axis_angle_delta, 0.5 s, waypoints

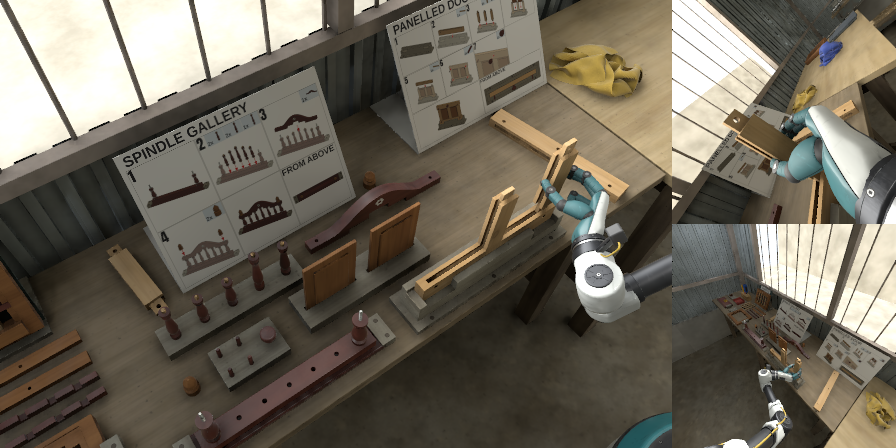R 203 -685 189, 2 -100 -3, -100 -2 0, 33, tips 15 22 124, 23 70 126, 6 70 125, -10 43 56, -22 42 50. Base. Camera 935 -327 1051, -32 -48 -82, -83 56 0

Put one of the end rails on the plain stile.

position: 0.1 0.2 -0.9; rotation: -0.98 -0.21 0.00 1.4; gripper: 1.8; thumb: 0.2 2.2 -0.6; index: -0.1 -1.2 -0.3; middle: -0.1 -1.1 -0.4; ring: 0.0 -0.1 0.0; little: 0.1 -0.1 0.0
base: 0.0 0.0 0.0
